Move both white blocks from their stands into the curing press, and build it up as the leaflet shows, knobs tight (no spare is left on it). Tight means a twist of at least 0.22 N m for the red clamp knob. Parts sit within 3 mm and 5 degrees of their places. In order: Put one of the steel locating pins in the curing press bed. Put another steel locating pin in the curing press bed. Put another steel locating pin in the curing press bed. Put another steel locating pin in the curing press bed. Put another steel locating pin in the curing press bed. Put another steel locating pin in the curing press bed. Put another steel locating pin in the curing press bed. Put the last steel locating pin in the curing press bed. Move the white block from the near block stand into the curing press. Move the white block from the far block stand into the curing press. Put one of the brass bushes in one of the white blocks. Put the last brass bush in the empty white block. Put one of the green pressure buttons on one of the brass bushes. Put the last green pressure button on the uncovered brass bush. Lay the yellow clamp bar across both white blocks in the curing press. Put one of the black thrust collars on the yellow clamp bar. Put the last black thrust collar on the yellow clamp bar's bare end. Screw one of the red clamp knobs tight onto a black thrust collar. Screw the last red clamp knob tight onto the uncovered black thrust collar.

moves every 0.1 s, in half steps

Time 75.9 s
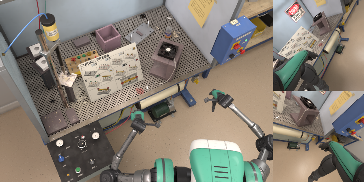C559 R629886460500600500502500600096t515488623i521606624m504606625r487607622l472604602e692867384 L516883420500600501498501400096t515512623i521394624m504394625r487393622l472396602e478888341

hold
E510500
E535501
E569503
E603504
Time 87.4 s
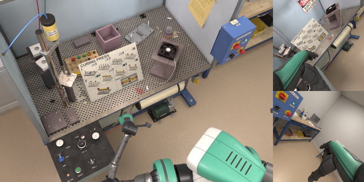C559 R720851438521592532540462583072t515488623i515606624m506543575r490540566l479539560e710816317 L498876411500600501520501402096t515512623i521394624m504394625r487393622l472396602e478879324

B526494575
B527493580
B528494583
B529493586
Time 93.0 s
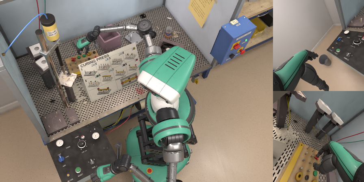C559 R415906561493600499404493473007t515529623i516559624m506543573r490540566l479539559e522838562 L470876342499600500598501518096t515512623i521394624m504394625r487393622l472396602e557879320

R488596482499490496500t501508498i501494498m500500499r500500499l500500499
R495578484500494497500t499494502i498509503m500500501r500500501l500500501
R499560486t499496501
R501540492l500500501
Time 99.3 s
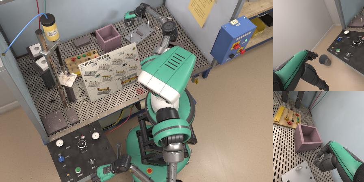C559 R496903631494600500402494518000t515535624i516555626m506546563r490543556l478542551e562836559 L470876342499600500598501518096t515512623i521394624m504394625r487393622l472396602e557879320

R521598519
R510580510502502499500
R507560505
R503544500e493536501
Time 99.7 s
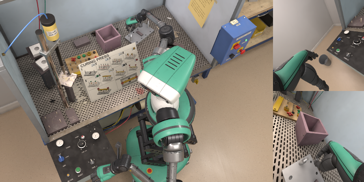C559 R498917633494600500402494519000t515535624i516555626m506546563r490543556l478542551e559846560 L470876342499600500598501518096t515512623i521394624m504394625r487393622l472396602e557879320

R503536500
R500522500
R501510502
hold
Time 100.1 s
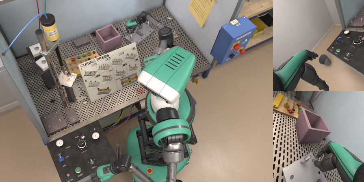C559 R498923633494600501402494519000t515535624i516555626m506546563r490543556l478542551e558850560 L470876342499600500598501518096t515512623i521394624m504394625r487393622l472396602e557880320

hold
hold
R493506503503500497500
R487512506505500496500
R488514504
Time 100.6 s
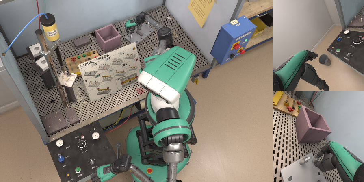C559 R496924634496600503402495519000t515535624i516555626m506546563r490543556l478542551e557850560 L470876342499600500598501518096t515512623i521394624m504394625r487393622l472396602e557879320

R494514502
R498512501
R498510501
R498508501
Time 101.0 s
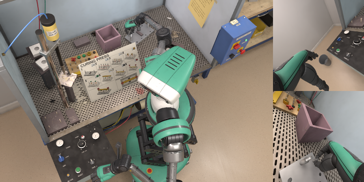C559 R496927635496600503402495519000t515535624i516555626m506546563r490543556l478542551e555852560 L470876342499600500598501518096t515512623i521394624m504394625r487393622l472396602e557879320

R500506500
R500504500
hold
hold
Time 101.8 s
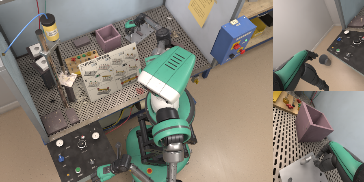C559 R496928635496600503402495519000t515535624i516555626m506546563r490543556l478542551e554853560 L470876342499600500598501518096t515512623i521394624m504394625r487393622l472396602e557879320

R500510500
R500512500e497516497
R500510500t502507498i501494498e499516496
R500506500t501500500i500499500
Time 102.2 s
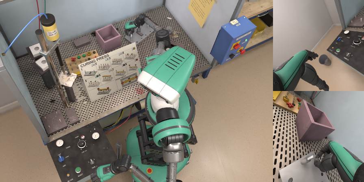C559 R496930635496600503402495519000t515535624i516555626m506546563r490543556l478542551e554855560 L470876342499600500598501518096t515512623i521394624m504394625r487393622l472396602e557880320

Rt500499500i500501500
Rt500498500i500501500
Rt500498500i500502500
Rt500497500i500503500
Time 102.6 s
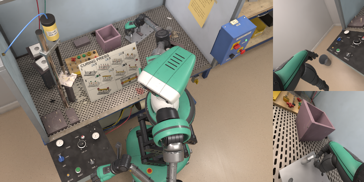C559 R496930635496600503402495519004t515532624i516557626m506546563r490543556l478542551e553856560 L470876342499600500598501518096t515512623i521394624m504394625r487393622l472396602e557879320

Rt500495500i499508499m500498503r500498504l501499503
Rt500497500i499507499m500499504l500499503
Rt500499500i499504500m500499507r500498507l501498506
Rt500501500m500500504r500500504
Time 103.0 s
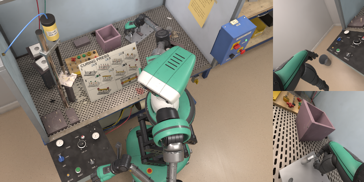C559 R496930635496600503402495519010t515529624i515564625m506544567r490541560l478540554e553856560 L470876342499600500598501518096t515512623i521394624m504394625r487393622l472396602e557879320

R500494500r500500504l500500503
R500484500m500500502l500500502
R499468498i500500499r500500502
R499452498m500500502
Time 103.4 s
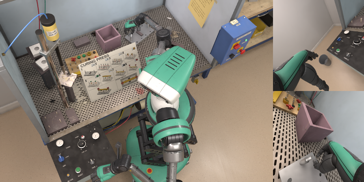C559 R495926635496600503402495519009t515530624i515564625m506544571r490541565l478539558e555854560 L470876342499600500598501518096t515512623i521394624m504394625r487393622l472396602e557879320

R494432492i500501500m500500502r500499501l501500501
R486414486500498500500m500500502r500499501
R470404475500494500500m500500502
R457406463500490500500m500500502
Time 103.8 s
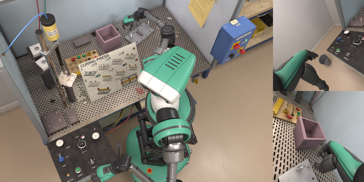C559 R492909631496600503402495517010t515530624i515565625m507544573r490540566l479539559e560845559 L470876342499600500598501518096t515512623i521394624m504394625r487393622l472396602e557879320

R441418450500486500500i500499500
R431434440498484501500
R422450432497484500500
R417462429497482500500
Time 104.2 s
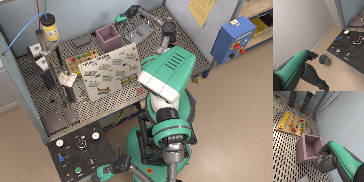C559 R477896618496600502400496506009t515530624i515564625m507543574r490540566l479539559e562838559 L470876342499600500598501518096t515512623i521394624m504394625r487393622l472396602e557879320

R414476426498482501500e477478506
R413486424498482501500e471486508
R414496423498480501500
R413500424498480501500
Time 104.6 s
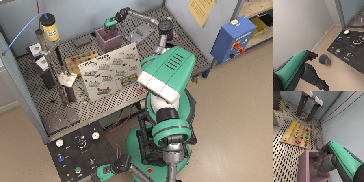C559 R460894603495600501400495493009t515530624i515564625m507543574r490540566l479539559e556835561 L470876342499600500598501518096t515512623i521394624m504394625r487393622l472396602e557879320

R414508426500480500500
R413514424500482500500
R413518424498482501500
R416524424498482501500
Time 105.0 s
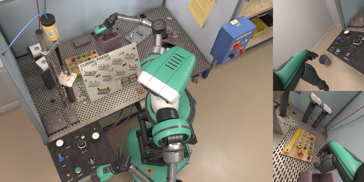C559 R444896589495600500402495481009t515530624i515564625m507543574r490540566l479539559e545836563 L470876342499600500598501518096t515512623i521394624m504394625r487393622l472396602e557880320

R417528426498482501500
R418532427500482500500
R416536429498482501500
R418540427498482501500
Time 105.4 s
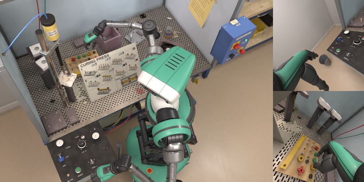C559 R428903574496600498405495469009t515530624i515564625m507543574r490540566l479539559e531839563 L470876342499600500598501518096t515512623i521394624m504394625r487393622l472396602e557880320

R421544430500484503500
R423550431501484502500
R428556437500484500500
R436558444500486500500
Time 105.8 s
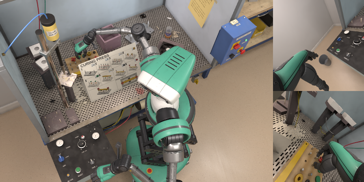C559 R410914559496600497410495457009t515530624i515564625m507543574r490540566l479539559e514843560 L470876342499600500598501518096t515512623i521394624m504394625r487393622l472396602e557880320

R449556456501488502500
R465550469501492502500
R479540481
R490530490
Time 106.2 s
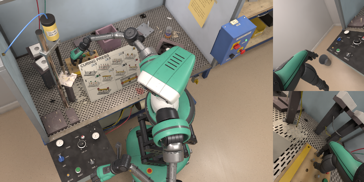C559 R404924553496600497412495453009t515530624i515564625m507543574r490540566l479539559e503848555 L470876342499600500598501518096t515512623i521394624m504394625r487393622l472396602e557880320

R495520497500498503500
R499512498
R500504500500500500500
hold
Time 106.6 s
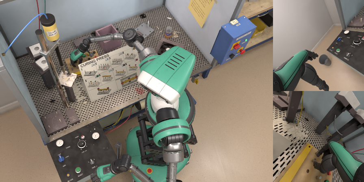C559 R403926553495600497412495452009t515530624i515564625m507543574r490540566l479539559e502849554 L470876342499600500598501518096t515512623i521394624m504394625r487393622l472396602e557880320

hold
R499508498
R499516498
R499520498
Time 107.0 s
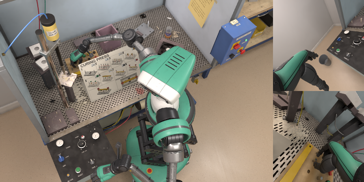C559 R403928552495600497412495452009t515530624i515564625m507543574r490540566l479539559e501850553 L470876342499600500598501518096t515512623i521394624m504394625r487393622l472396602e557880320

R500518500
R500512500
R502508499
hold
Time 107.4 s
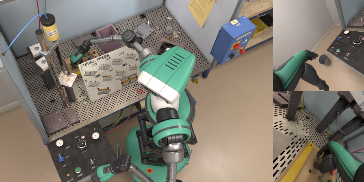C559 R403931552496600497412495452009t515530624i515564625m507543574r490540566l479539559e500851553 L470876342499600500598501518096t515512623i521394624m504394625r487393622l472396602e557880320

hold
hold
Rt500505500i500495500
hold
Rt500505500i500494500
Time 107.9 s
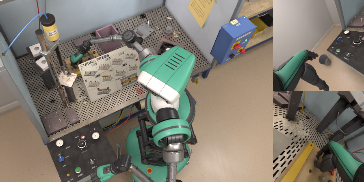C559 R403931552495600497412495452003t515534624i516560626m507544574r490540566l479539559e500851553 L470876342499600500598501518096t515512623i521394624m504394625r487393622l472396602e557880320

Rt500504500i501494500
Rt500504500i501494500
Rt500501499i500498499
Rt501506498i501494498m500500499
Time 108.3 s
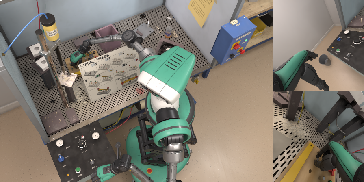C559 R403931552495600497412495452000t515535624i516557626m507544574r490540566l479539559e500851553 L470876342499600500598501518096t515512623i521394624m504394625r487393622l472396602e557880320

Rt501511496i502490496m500500497r500500497l500500498
Rt501513496i502487495
Rm500500497r500500497l501500497
R500498500m500500497r500500497
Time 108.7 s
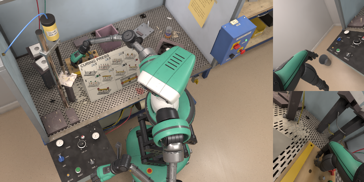C559 R403931552495600497412495452000t514536624i516556625m507544571r490540562l479539556e500851553 L470876342499600500598501518096t515512623i521394624m504394625r487393622l472396602e557880320

R500494500t502513496m500500497l501500498
R500486500t502511497i502490497m500500497r500500497l500500498
R500478500t502507498i501494498m500500497l500500498
R507470505500502500500t502505498i501495498m500500497r500501498l500501498
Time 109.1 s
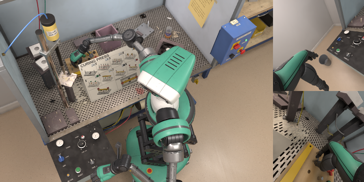C559 R403928552495600497412495452000t515536624i516556626m507544567r490540559l479540554e501850553 L470876342499600500598501518096t515512623i521394624m504394625r487393622l472396602e557880320

R518462516500504500500m500501498
R535450531500510500500l500501499
R553442547500516500500t501506499r499501500
R566436560500520500500i501494498
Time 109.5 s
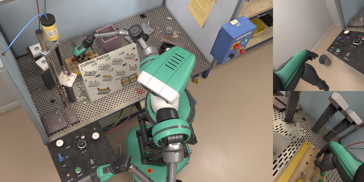C559 R411918560495600498409495460000t515536624i516556625m507545565r490541559l479541553e510845558 L470876342499600500598501518096t515512623i521394624m504394625r487393622l472396602e557880320

R574436566499520498500t501508498i501493498r500501499
R577438569499522498500t501509497i501491497m500500499
R579442570499522498500t502511497i502490497m500500498r500501498l500501499e588478516
R581444571500524500500t502511496i502488496e587482509
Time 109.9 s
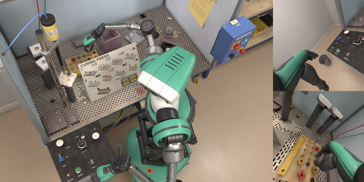C559 R427905574495600498404495474000t515537624i517556626m507545564r490542557l478541552e528839563 L470876342499600500598501518096t515512623i521394624m504394625r487393622l472396602e557880320

R581448571500524500500t502512496i502487496l500501499e581486504
R583452574499524498500i501487495r500501499
R580452574499524498500m500500499
R583456574500524500500
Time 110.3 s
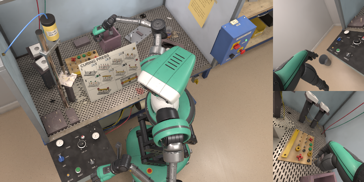C559 R443896589495600499401495491000t515536624i516556625m507545563r490543556l478542551e545835563 L470876342499600500598501518096t515512623i521394624m504394625r487393622l472396602e557880320

R583458574500524500500t502509497i501492497
R586462577500524500500t502505499i501495499m500500501
R586466577499524498500m500500502r500499501l500499501
R589472578500526500500i501494498
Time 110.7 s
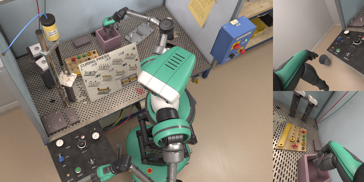C559 R458889602494600500400494506000t516536624i516557626m507545564r490543557l478542551e557833560 L470876342499600500598501518096t515512623i521394624m504394625r487393622l472396602e557880320

R589476578500526500500t501506498m500499502r500499502
R590484579500526500500
R587490579499526498500
R587500579502526499500
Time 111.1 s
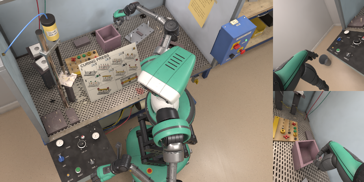C559 R478886620494600501404494527000t516536624i516556626m507544566r490542558l478541552e564832558 L470876342499600500598501518096t515512623i521394624m504394625r487393622l472396602e557880320

R587512579502526499500
R587528576500524500500
R582544573500524500500l501500501
R573564565502522499500
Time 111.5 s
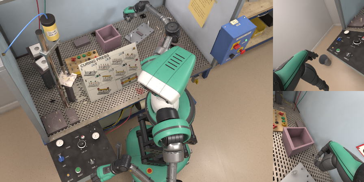C559 R495892636494600502410494543000t516536624i516556626m507544566r490542558l478541553e566835557 L470876342499600500598501518096t515512623i521394624m504394625r487393622l472396602e557880320

R560582555502518499500
R547596542502514499500t500508498i501493498r500500499
R534604529502510499500t500509497i501491497m500501499r500501498l500500499
R521594519502506499500t501510497i502490496m500501498
